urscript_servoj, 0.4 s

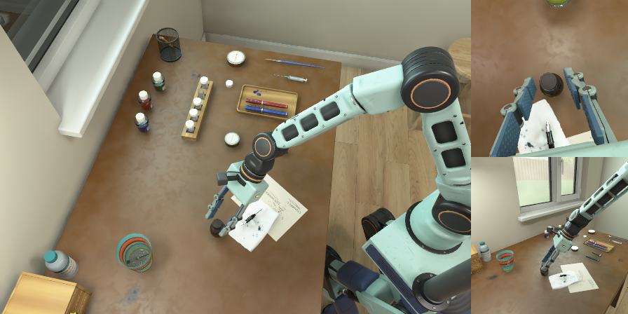R joints -21 31 25 110 39 25 91, 365 460 76, -5 57 -82, 100 9 0, 50. Torso joints 227. Camera 29 638 1054, 42 -29 -86, -55 -83 1
servoj([-0.3637, 0.5486, 0.4319, 1.9222, 0.6802, 0.4313, 1.5967])
rq_move(163)
set_torso([0.227])

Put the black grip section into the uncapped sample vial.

servoj([-0.3623, 0.5504, 0.4336, 1.9238, 0.6817, 0.4280, 1.5938])
rq_move(220)
